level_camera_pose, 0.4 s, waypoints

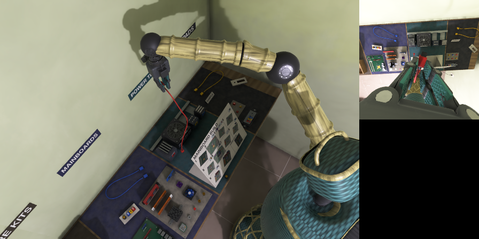R -172 859 722, 1 100 0, 81 -1 58, 16. Base. Camera 1513, -10 85 53, 99 11 0
R457715431501600500581499558016 B500500500

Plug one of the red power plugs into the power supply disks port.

R450726422501600499585499552000
